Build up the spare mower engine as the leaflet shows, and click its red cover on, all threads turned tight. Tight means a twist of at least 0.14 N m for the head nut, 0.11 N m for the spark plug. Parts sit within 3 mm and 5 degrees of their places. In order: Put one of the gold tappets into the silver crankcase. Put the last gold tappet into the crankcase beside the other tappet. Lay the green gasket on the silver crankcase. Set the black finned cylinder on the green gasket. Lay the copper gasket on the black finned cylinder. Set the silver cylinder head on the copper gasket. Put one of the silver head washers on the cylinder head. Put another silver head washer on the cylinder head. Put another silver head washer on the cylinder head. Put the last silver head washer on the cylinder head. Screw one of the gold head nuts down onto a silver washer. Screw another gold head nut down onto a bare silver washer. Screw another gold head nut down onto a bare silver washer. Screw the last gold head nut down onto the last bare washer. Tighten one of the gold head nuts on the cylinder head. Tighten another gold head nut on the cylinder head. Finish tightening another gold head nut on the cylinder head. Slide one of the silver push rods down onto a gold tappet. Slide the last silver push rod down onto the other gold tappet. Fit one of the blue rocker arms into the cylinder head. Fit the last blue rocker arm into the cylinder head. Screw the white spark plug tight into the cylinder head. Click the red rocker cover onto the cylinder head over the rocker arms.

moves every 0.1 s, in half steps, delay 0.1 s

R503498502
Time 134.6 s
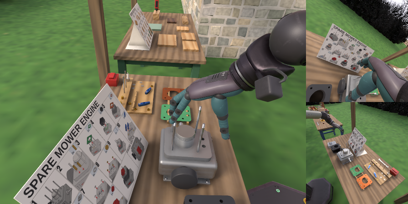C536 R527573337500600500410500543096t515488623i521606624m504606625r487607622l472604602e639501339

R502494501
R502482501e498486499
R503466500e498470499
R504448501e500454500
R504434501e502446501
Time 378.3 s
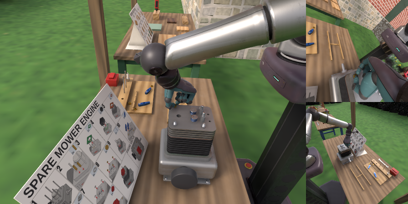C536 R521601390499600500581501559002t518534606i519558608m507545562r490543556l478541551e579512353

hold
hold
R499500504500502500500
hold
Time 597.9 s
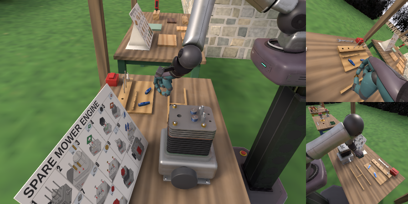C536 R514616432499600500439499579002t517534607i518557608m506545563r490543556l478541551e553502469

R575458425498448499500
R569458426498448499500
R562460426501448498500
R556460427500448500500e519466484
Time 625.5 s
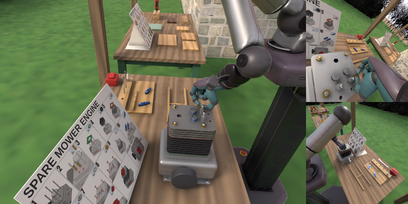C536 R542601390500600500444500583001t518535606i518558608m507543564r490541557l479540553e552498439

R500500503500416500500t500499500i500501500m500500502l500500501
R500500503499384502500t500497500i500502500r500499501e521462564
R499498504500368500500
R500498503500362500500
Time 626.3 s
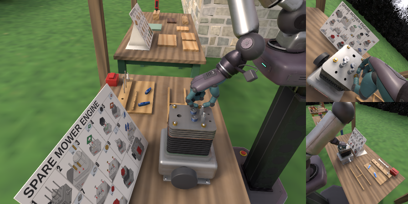C536 R542601390500600500400500492004t518533606i518561608m507543568r491540560l479540554e559489459

Rm500500504r500500502
Rr500500502l500500502
hold
R500498503500502500500t500504501i500495500m500500501r499501503l500501502
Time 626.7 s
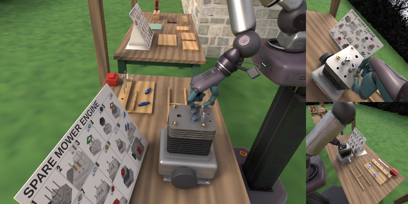C536 R542601390500600500402500482004t518533606i518562608m507543573r491540563l479538558e560488462

R502498501500506500500
R502498501500530500500t500504500i501495500
R504500501500568500500t500498499i500499499
R504500501500602500500t500502497i501496497m500500499e469530415
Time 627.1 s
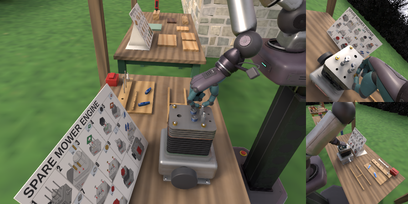C536 R542600390500600500401500490001t517535607i518559609m507543574r490540566l479539559e560488461

R504500501500624500500m500500498r500500498l500500498
R507500500502632501500t501504498i501496498m500500497r500500497
R506500499502634501500t501505498i500495498m500500497l500500497
R506500499503612500500t502506497i501494498m500500497r500500497e476544437
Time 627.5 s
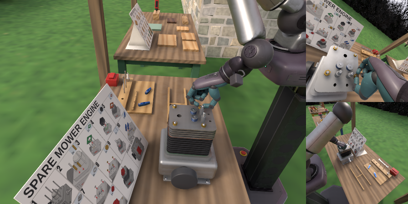C536 R542601390500600499415500553002t517534606i519558608m507543572r490540563l479539558e555493447

R506500499503574500500t502507497i501494497m500500497r500500497l501501498
Ri501493497m500500497l501501498
Rt501508496i501492496m500500497r500501497l501501498
hold
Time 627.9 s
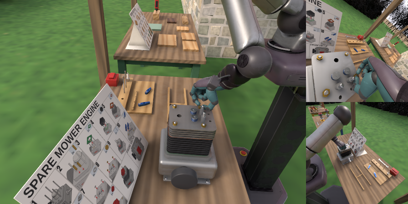C536 R543601390500600501443499582001t518534606i518558608m507543568r490540560l479540555e552498440

Rt500509496i502491495m500500497r500501498l500500498
R502500501499492502500t500507497i501493497m500500498
R500500503497458500500t500502499i500497499m500500501r500499500l500500501
R499500502498416499500t500499500i500501500r500500501
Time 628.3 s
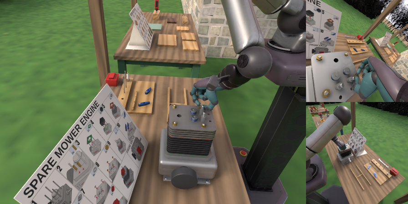C536 R543601390499600501442499581001t518535606i518558608m507543565r490541558l479540553e552498439

R499500502500384500500t500497500i500502500r500500501
R500498503500368500500e526460584
R502498504500362500500
R504496505500368500500t500501500i500502500m500500503r500500502l500500501
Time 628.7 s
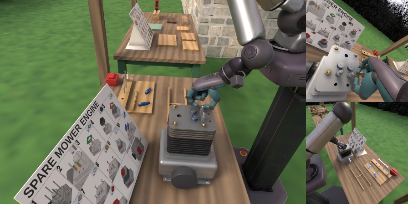C536 R542601390500600500410500543004t518532606i518560608m507543567r490541560l479540554e555493447

R504498505499402502500t500501500m500500505r500500503l500500502
R505498503499444502500m500500505r500500503l500500503
Rm499500504r500500503l500500502
Rl500500502
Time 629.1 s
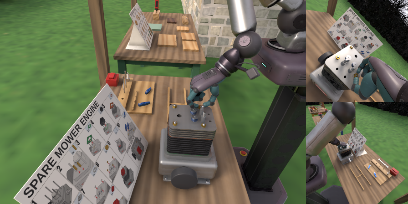C536 R542601390500600500401500484004t518533606i518562608m507543572r490541563l478540557e560488461

Rr500500502
Rt499500500m500501501r500500502
R500498503500502500500t499504500i500494499r500499502l501499502
R502498501500506500500
R502498501500530500500t500504500e486512478
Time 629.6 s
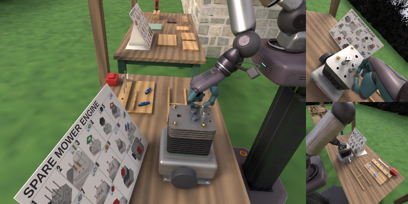C536 R542601390500600500402500482003t518533606i518561608m506544574r490541565l478540559e560488461

R504500501500568500500t500498500i500499499
R504500501500602500500t501502498i501496497m500500499r500500499l500500499
R504500501500622500500t501506496i501493496m500500497r500500497l500500497e466538405
R507500500502630501500t502509495i502491496
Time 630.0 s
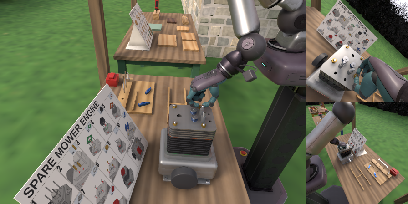C536 R542601390500600499401500511002t517534606i518558608m506544574r490540566l479539560e557490455

R506498499502634501500m500500497r500500497l501500497
R506498499503614500500t502510495m500500497r500500497l501501498
R504500498503574500500m500500497r500500497l501501498
Rm500500497r500500497l500500498
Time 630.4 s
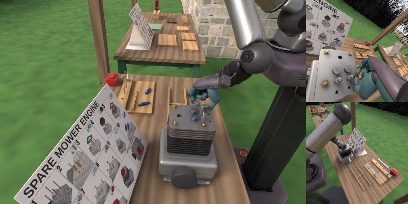C536 R542601390499600499426500567002t517534606i519558608m506544570r490540563l479539556e553496442

R503500500500512500500
Rm500500497r500500497l500500498
hold
R500500500500494500500t500507496i500493496
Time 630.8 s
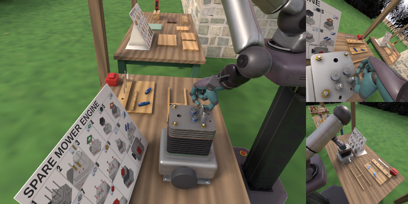C536 R543601390500600501443499582001t518534606i519558608m506544567r491540560l479540554e552498439

R500500500500458500500t500502499i500498499m500500501r500500501e503492520
R499500502499416502500t500499500i500501500m500500502l500500501
R499498502497382500500t500497500i501502500
R499498504500368500500
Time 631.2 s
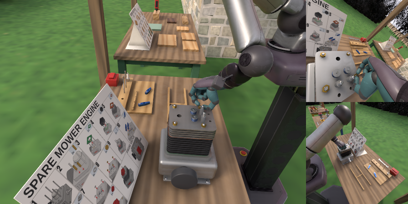C536 R542601390500600500430499571002t518534606i519558608m506544566r491540559l479540553e553497442

R500498503500362500500e532460601
R502498504500368500500t500501500i500502500m500500502r500500502l500500502
R505498503500402500500i499501500m500500505l501498503
R505498503499444502500i499501500m500500505
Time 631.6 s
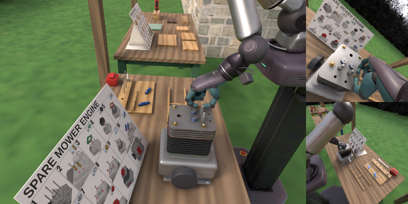C536 R542601390500600500400500506005t518532606i519560608m506544567r491540560l479540554e557490456

Rm500500504r500500502l500499503
Rm500500503l500500502
Rr500500502
Rr500500502l500500501
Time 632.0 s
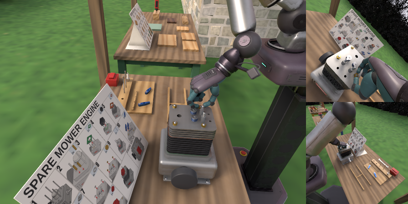C536 R542601390500600500402500482004t518533606i518561608m506544573r491540563l479539558e560488461

R502498501500502500500t499504501i500495500r499501503l500500502
R502498501500506500500
R502496501500508500500i500495500
R502498501t500498499i500499499
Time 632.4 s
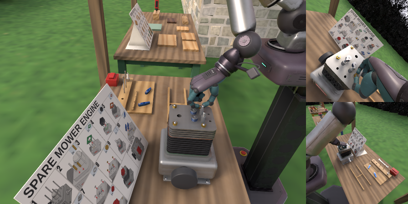C536 R542601390500600500401500483001t517535607i518559609m506544574r490540566l479539560e560488461

R502498501500526500500t501502497i501495497m500500499r500500499l500501499e489510480
R504500501500562500500m500500497r500500497l501501498
R504500501500598500500t501503498l501500497
R506500499500622500500t501505498i501495497m500500497r500500497l501500497e466538405
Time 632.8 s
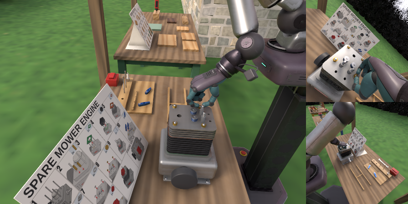C536 R542601390500600499400500503001t518534606i518558608m506544572r490540564l479539559e558489458

R506498499502632501500i501494497m500500497r500500497
R507498497502634501500t501507497m500500497l500500498
R507498497502612501500i501493497m500500497r500501497l500500498
R504500498502574501500
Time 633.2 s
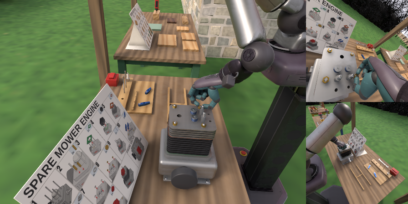C536 R542601390500600499420500560001t517534606i518558608m506544569r490540561l479539556e554495444

Rt502509496i502492496m500500497r500501498l501501498
R503500500
Ri502490495m500501497r500501498l500501498
hold
